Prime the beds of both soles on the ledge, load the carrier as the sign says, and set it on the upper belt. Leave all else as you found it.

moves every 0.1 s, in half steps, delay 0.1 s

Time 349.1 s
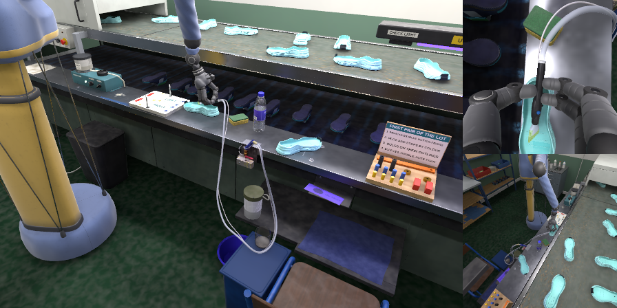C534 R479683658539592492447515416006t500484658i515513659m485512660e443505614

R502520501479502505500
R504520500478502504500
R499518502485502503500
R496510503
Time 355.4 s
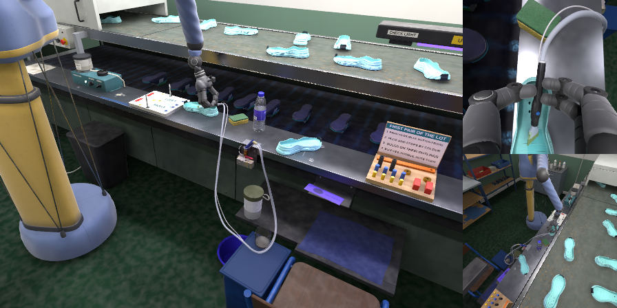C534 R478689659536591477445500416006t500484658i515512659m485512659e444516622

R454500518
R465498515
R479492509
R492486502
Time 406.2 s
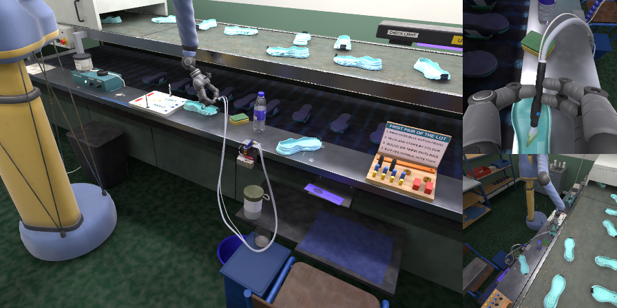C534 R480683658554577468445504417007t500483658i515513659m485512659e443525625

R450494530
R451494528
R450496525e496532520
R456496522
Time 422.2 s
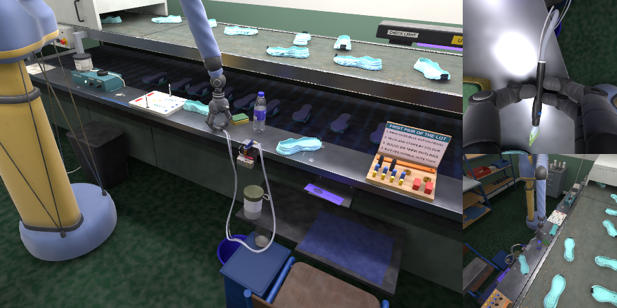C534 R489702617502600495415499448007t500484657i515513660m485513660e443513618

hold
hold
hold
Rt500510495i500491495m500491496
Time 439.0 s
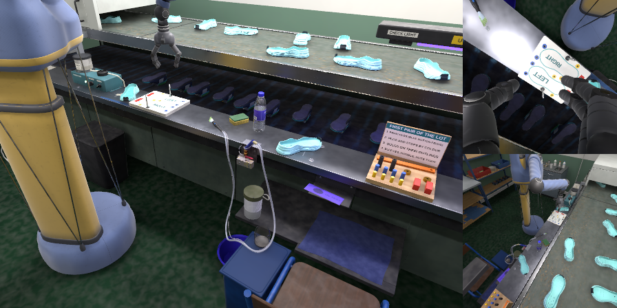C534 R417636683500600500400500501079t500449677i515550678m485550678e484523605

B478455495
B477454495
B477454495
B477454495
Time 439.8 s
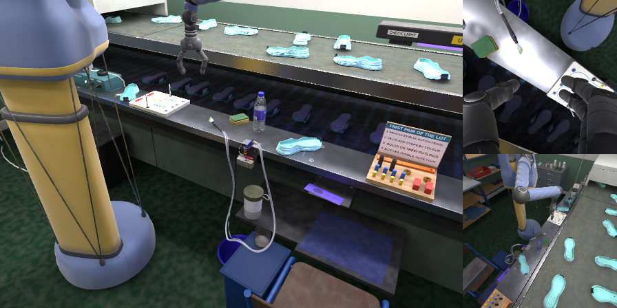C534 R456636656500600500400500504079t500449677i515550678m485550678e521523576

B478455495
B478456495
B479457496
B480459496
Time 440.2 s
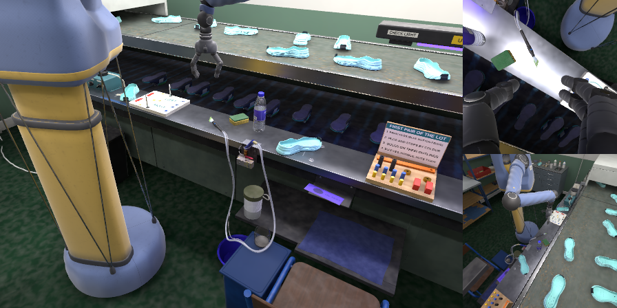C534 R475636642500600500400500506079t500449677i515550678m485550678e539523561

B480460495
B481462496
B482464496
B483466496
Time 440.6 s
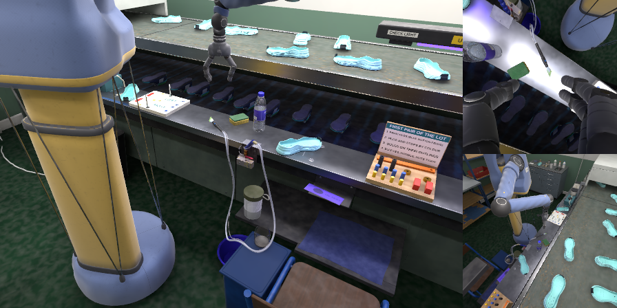C534 R492636629500600500400500507079t500449677i515550678m485550678e554523548

B484467496
B485470497
B487473497
B488475498
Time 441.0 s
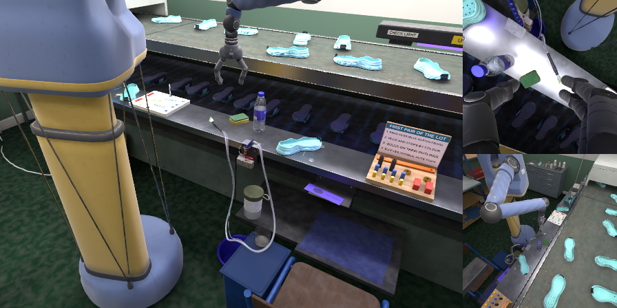C534 R505636619500600500400500508079t500449677i515550678m485550678e567523537

B489478498
B490481498
B492484498
B494487499
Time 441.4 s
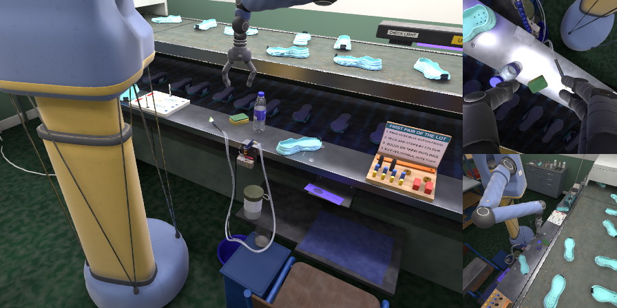C534 R514636612500600500400500509079t500449677i515550678m485550678e575523530

B496490499
B497493499
hold
hold
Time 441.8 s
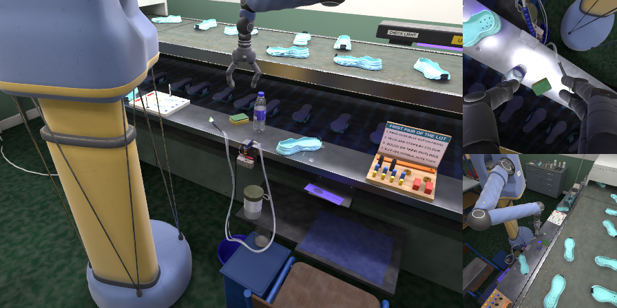C534 R519636608500600500400500509079t500449677i515550678m485550678e580523526

hold
hold
hold
hold
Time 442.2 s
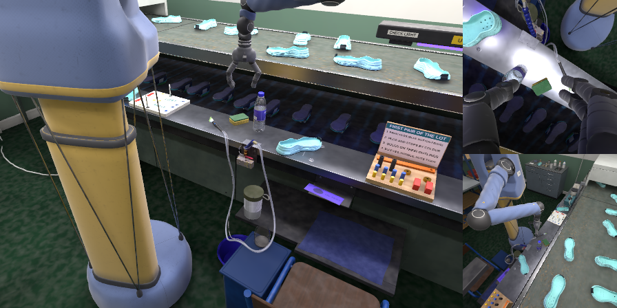C534 R519636608500600500400500509079t500449677i515550678m485550678e580523526

R502502488500504500500t500494500i500506500m500506500
R508506477500510500500
R517514457500520500500
R524524438500528500500
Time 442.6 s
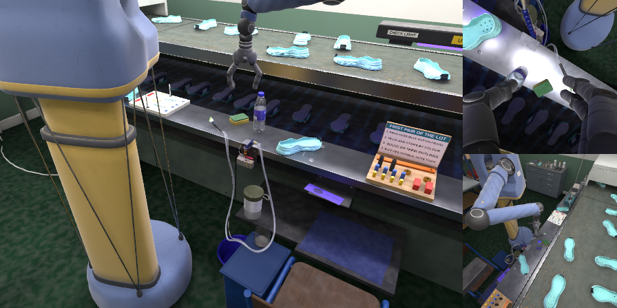C534 R520637606500600500401500512087t500444677i515554678m485554678e580521523

R537534420500538500500
R550542411500544500500
R564546412500548500500
R575546420500548500500
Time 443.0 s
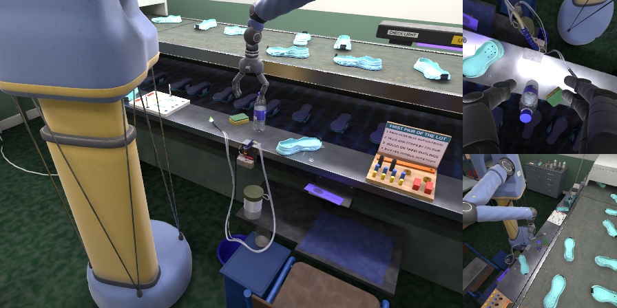C534 R528645591500600500407500538090t500443677i515555678m485556678e578510510

R586548430502548501500
R591548440502548501500
R598548453500548500500e491478470
R601550464500548500500
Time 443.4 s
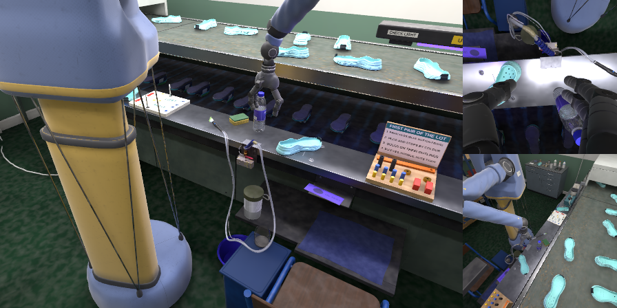C534 R546656576500600500426500568090t500443677i515556678m485556678e576498500

R604552477500546500500
R604552484501544498500
R590556490501540498500
R570558492499532497500
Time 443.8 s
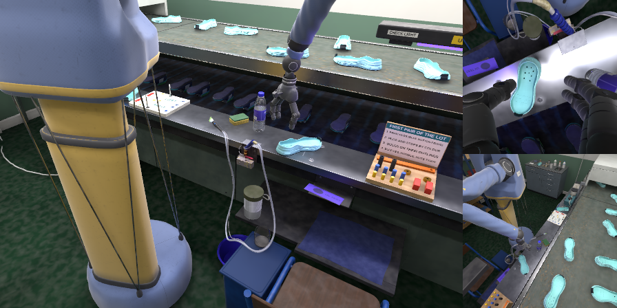C534 R568667570499600500453500588090t500443677i515556678m485556678e575499499

R541558495499520497500
R519552499501508498500
R503538499501502498500
R496522498
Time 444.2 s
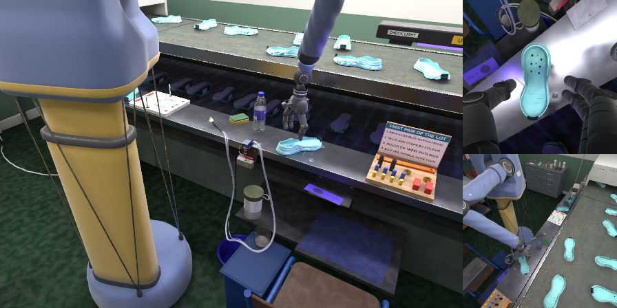C534 R579680569499600500469500595090t500443677i515556678m485556678e577506504

hold
hold
R498496499
hold
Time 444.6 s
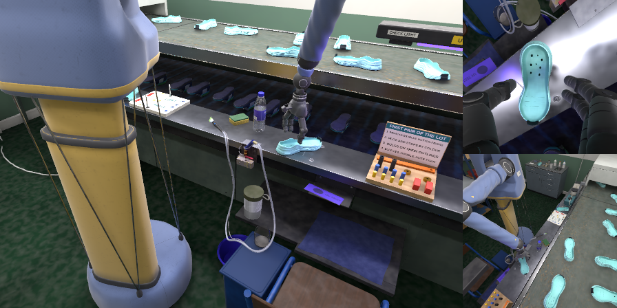C534 R579683568500600500469500595090t500443677i515556678m485556678e577508505

hold
hold
hold
R500504496
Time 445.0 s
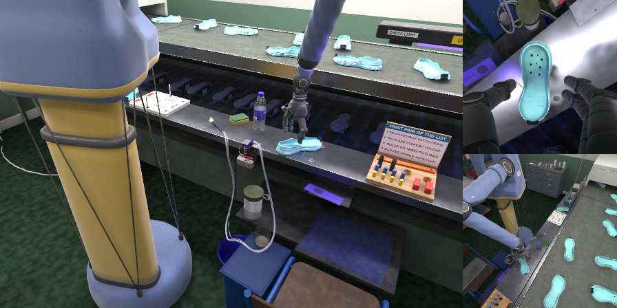C534 R579683569500600500469500595090t500443677i515556678m485556678e577508505

R505514491
R508530489500498500500
R507542490
R501544494
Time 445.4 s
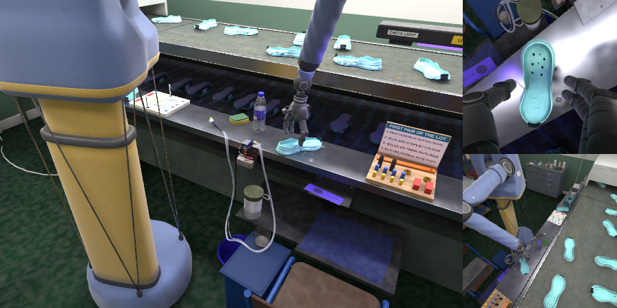C534 R581687567500600500468500595090t500443677i515556678m485556678e578510506

R499534497
R496522498
R498512499
R498504499
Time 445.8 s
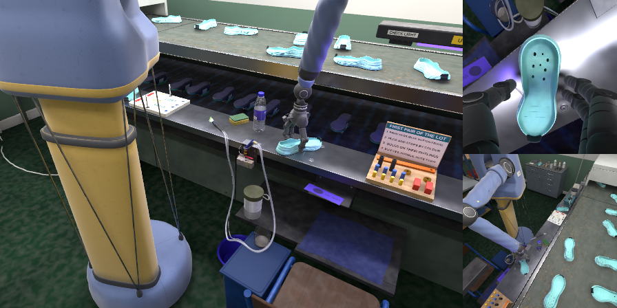C534 R581695567500600500468500595090t500443677i515556678m485556678e578515510

hold
hold
Rt500504500i500496500m500496500
Rt500511496i500488495m500488496
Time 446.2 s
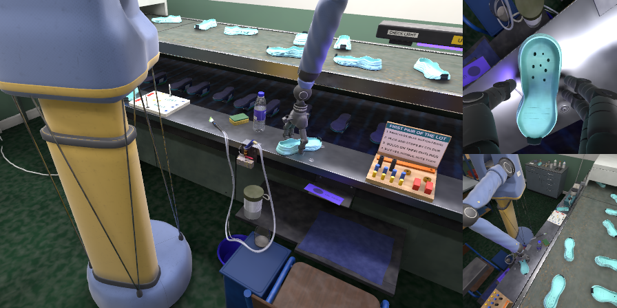C534 R581696567500600500468500595090t500443677i515556678m485556678e578516510

Rt500511495m500488495
Rt500511491i500488489m500488489
Ri500494493m500494493
Rt500504497i500500501m500500501
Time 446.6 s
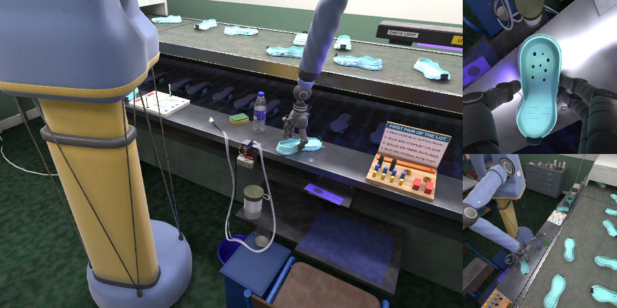C534 R581696567500600500468500595066t500454672i515543672m485543672e578516510

Rt500505502i500499504m500499504
Rt500507502i500495503m500496503
R496494498t500508500i500492499m500492499
R496484498t500508499
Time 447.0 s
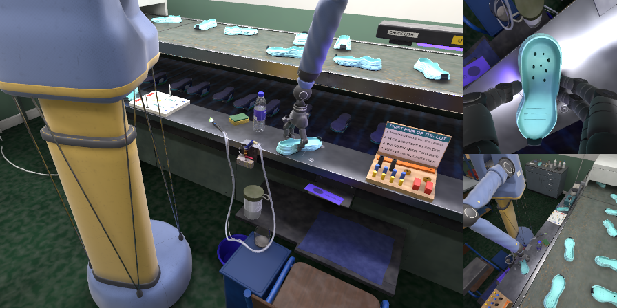C534 R581696567500600500468500595064t500456671i515543673m485543673e578516510

R498470499t500508498i500493498m500493498
R501444498m500494498
R499418497
R498392499
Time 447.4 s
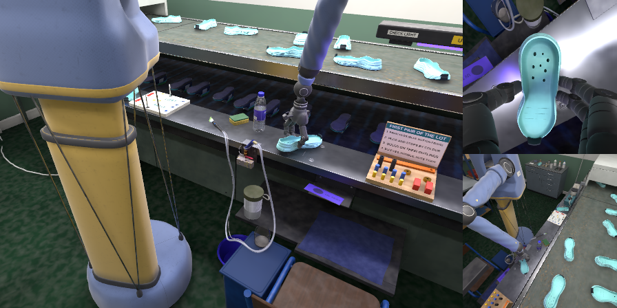C534 R581690567500600500468500595061t500457671i515541672m485541672e578511508

R498376499e484434446
R498370499e480432441
R497370501
R492372502
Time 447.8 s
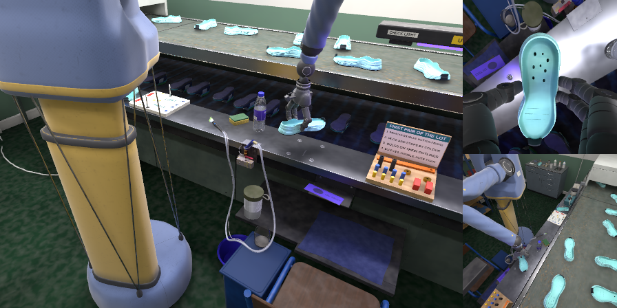C534 R581666567501600500468500595059t500458670i515540671m485540672e574496496

R481376510
R448398524
R414424537
R392458548
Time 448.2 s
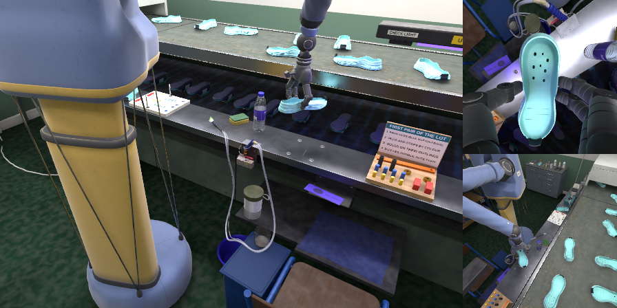C534 R576641569501600500468500595058t500459670i515540671m485540672e569483487

R387480553499500502500
R391494550e521552536
R401496544
R416492537
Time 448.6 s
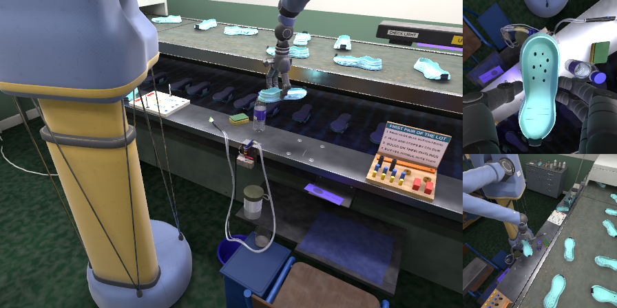C534 R554636580500600500468500595058t500459670i515540671m485540672e572489492

R436488527
R456488517
R472488510
R486492504
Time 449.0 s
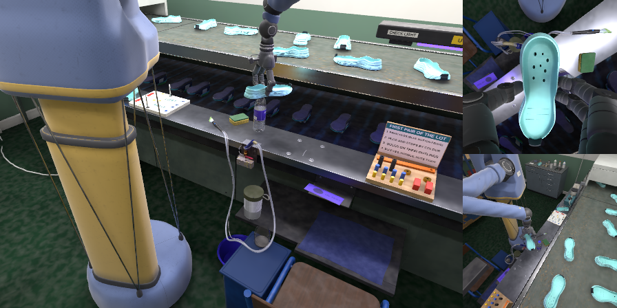C534 R541634586500600500468500595057t500459670i515539671m485539672e575497499

hold
hold
hold
hold
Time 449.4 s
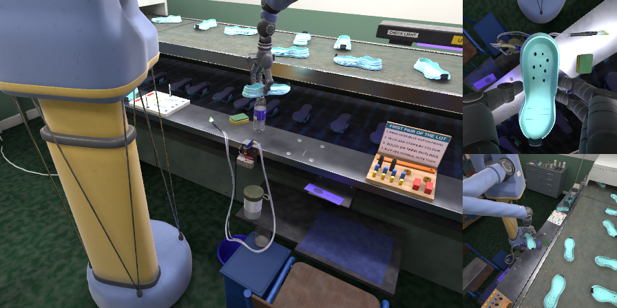C534 R539634587500600500468500595057t500460670i515539671m485539671e575498499

B501503500
Rt500505498i500495498 B504508501
B508515502
Ri500496498 B511521502
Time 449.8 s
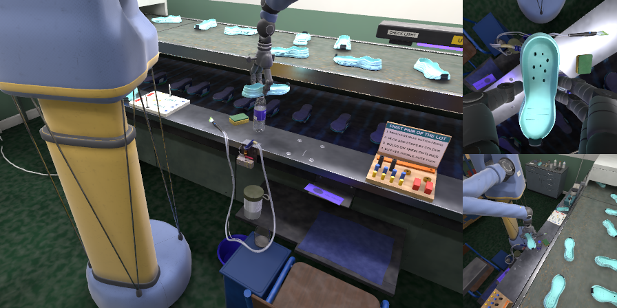C534 R538634588500600500468500595057t500460670i515539671m485539671e574498501

B514527503
Rm500496499 B516533504
Rm500496498 B519539505
B522544506
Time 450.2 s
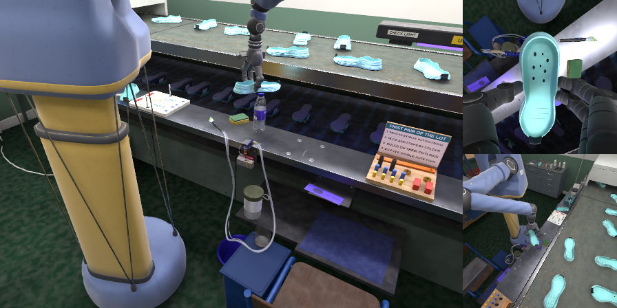C534 R527634597500600500467500594057t500460670i515539670m485539671e565498510

B524548506
B526552506
B528556507
B530560508
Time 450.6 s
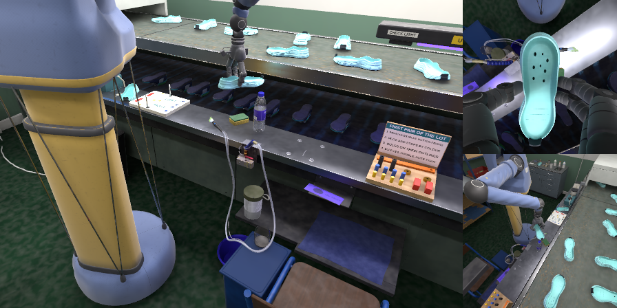C534 R508634613500600500465500594056t500460669i515539670m485539670e547498526

B531562508
B532564508
B533566508
B533567508
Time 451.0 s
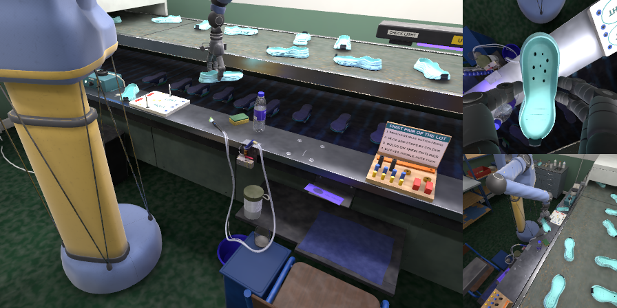C534 R483634633500600500463500593056t500460669i515539670m485539670e524498548

B533568509
B533567509
B533566508
B532564508
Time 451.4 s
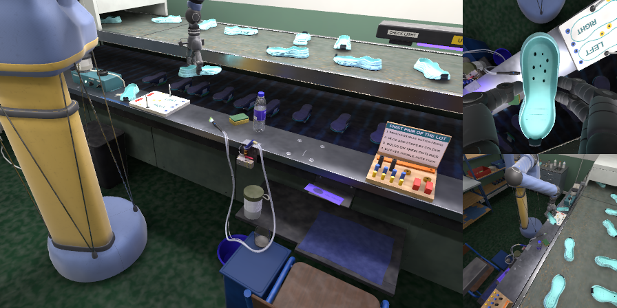C534 R455634654500600500461500592056t500460669i515539670m485539670e497498570

B531562508
B529559507
B528556507
B526553507
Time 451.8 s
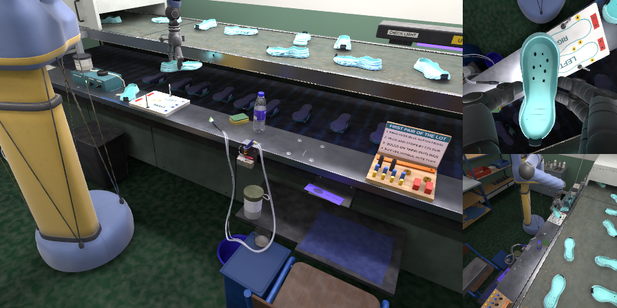C534 R428634674500600500459500591056t500460669i515539670m485539670e473497590

B524548506
B522544505
B519539505
B516533504
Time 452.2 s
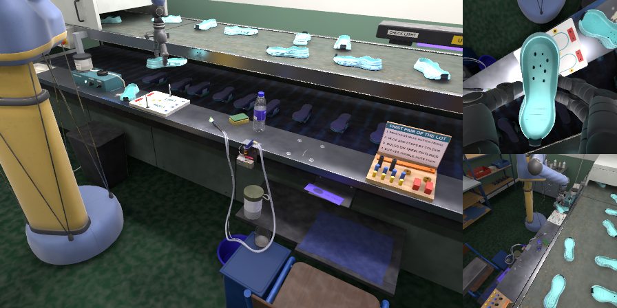C534 R407634688500600500457500590056t500460669i515539670m485539670e453497605

B514527504
B511521503
B507515502
B504509501
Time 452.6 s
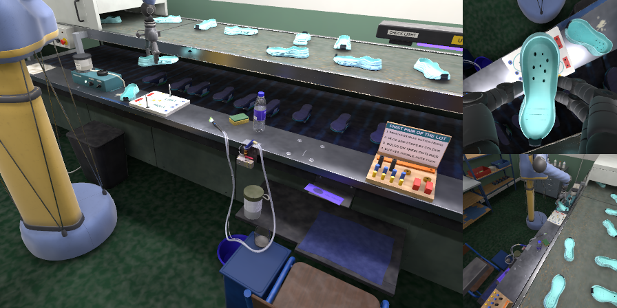C534 R394634697500600500456500590056t500460669i515539670m485539670e441497614

hold
hold
hold
hold
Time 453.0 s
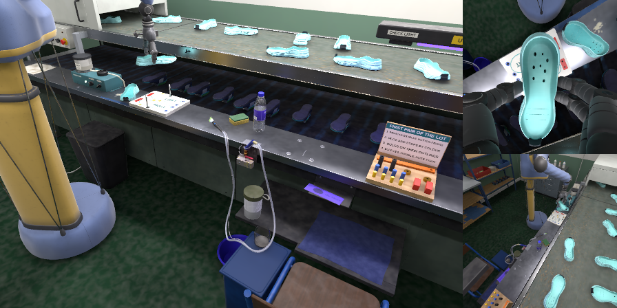C534 R392634698500600500456500590056t500460669i515539670m485539670e439497616

hold
R505502496500494500500
R517508489500484500500
R537520482500470500500
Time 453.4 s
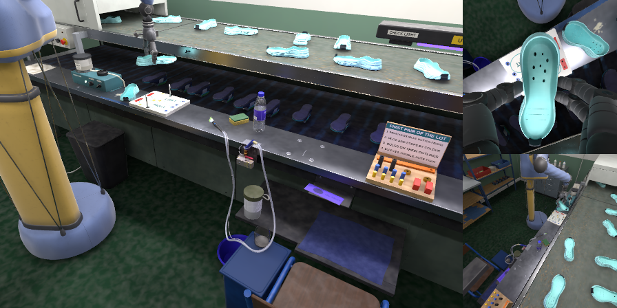C534 R392634698500600500455500589056t500460669i515539670m485539670e439497616

R555532475501458498500
R572544468503446499500
R581550464503438499500
R586552463503432499500
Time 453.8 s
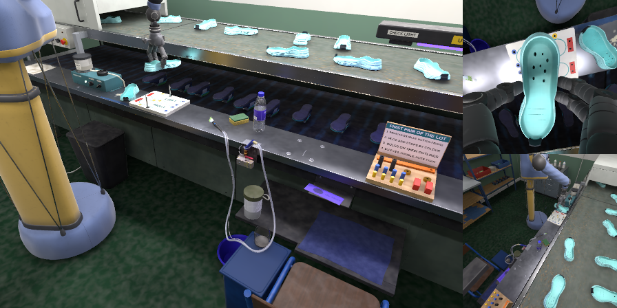C534 R404641693500600500431500572056t500460669i515539670m485539670e438493613

R589552462501430498500
R592556461501428498500
R590556460503428499500e500504500
R592554461503430499500
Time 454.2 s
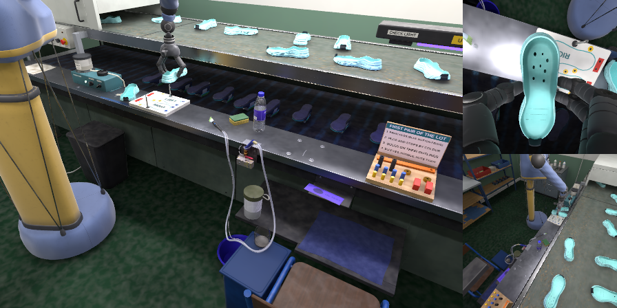C534 R423654686500600500404500529056t500460669i515539670m485539670e437489612

R590554460501430498500
R590554460501428498500
R589554462503428499500
R591554463504430497500
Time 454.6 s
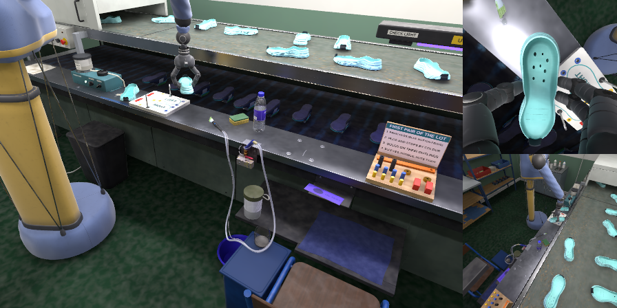C534 R443666677499600499403499477056t500460669i515539670m485539670e438491613

R590556460502430496500
R582552462502434496500
R574548468501440498500
R555546475501456498500
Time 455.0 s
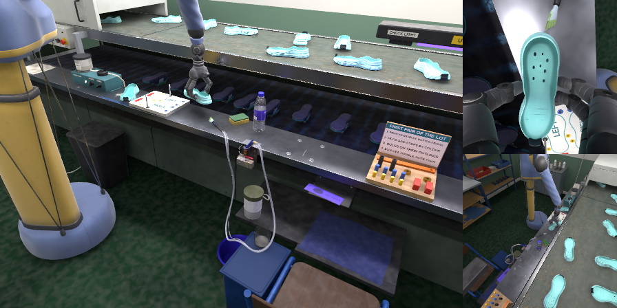C534 R462678669499600500426499433056t500460669i515539670m485539670e439497618

R532548483501472498500
R514538492501486498500
R502524496
R498508499
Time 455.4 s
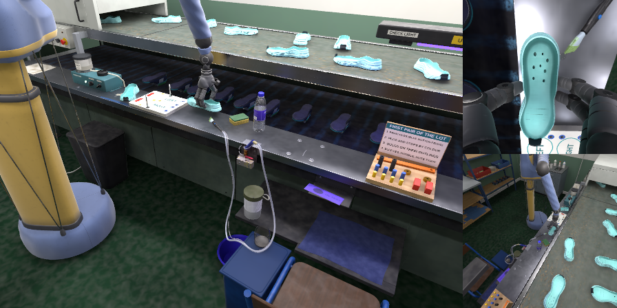C534 R471689666499600500444499417056t500460669i515539670m485539670e440505622

hold
hold
hold
hold
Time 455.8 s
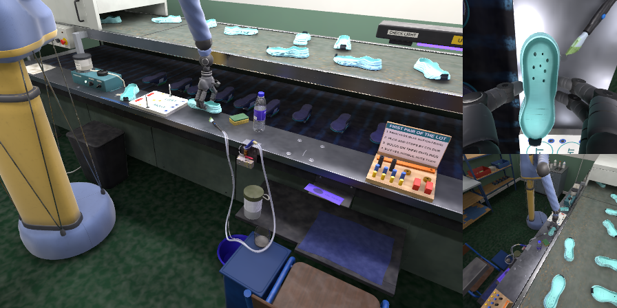C534 R471690666499600500444500417056t500460669i515539670m485539670e440506623

hold
hold
hold
R492500502501498498500
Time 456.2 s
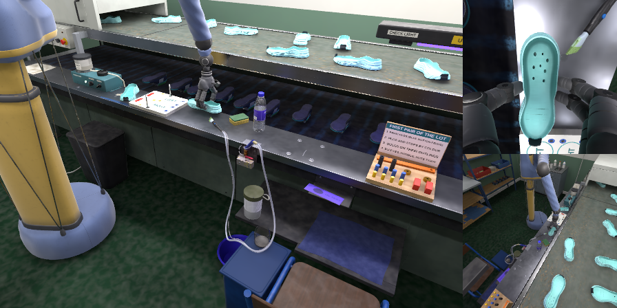C534 R471690666500600500444500417056t500460669i515539670m485539670e440506623

R485504506501496498500
R479512509500492500500
R478520511500492500500
R482526508
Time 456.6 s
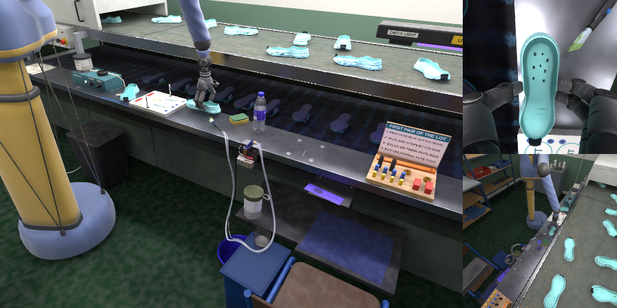C534 R469692667500600500446500416056t500460669i515539670m485539670e441507624

R488526505
R492514502
R492502502
R490500501t500506498
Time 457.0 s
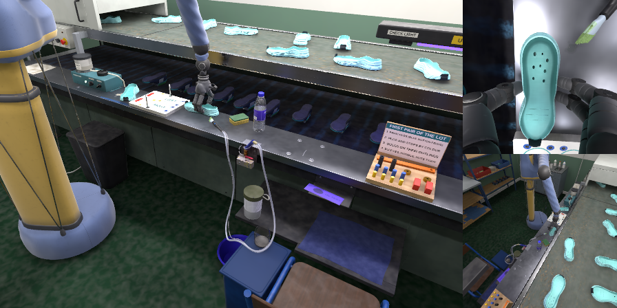C534 R466697669500600500448500415056t500460669i515538670m485538670e441512625

hold
hold
hold
R498496499
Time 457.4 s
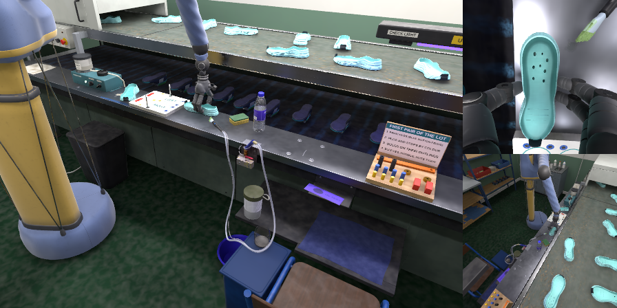C534 R466697669500600500448500414056t500460669i515538669m485538670e441512626

hold
Rt500506497i500496498
hold
hold
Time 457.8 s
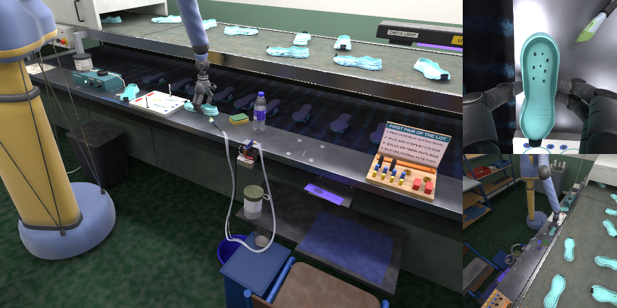C534 R466697669500600500448500415055t500460669i515538669m485538670e441512626

hold
hold
hold
Rt500503499i500497499m500497499
